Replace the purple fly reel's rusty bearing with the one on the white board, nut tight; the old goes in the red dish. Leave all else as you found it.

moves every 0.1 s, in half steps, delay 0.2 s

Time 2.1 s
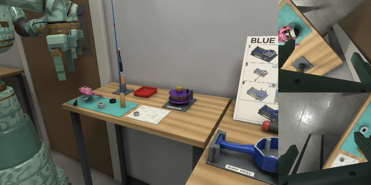C520 R437540409500600500492501600110e382466366 L416541507499600500491500600110e348502525

hold
R484500491
R461500478
R440498462502500501500
R425498452 L497498500
R418500449
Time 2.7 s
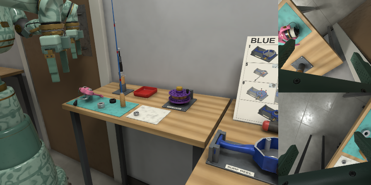C520 R430540404500600500492500600110e376465360 L416541507499600500491500600110e348501525

R416500450
R430500459
R449500470
R470500483
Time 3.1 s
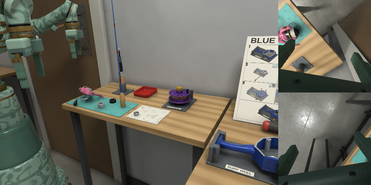C520 R412540393500600500492500600110e364458347 L416541507499600500491500600110e348502525

R488500492
hold
hold
hold
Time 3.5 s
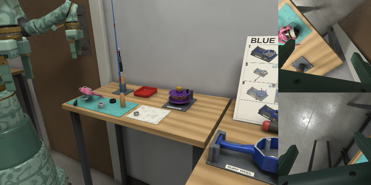C520 R408540391500600500492500600110e361456345 L416541507499600500491499600110e348502525

Le502500507
Le506500518
hold
hold
hold
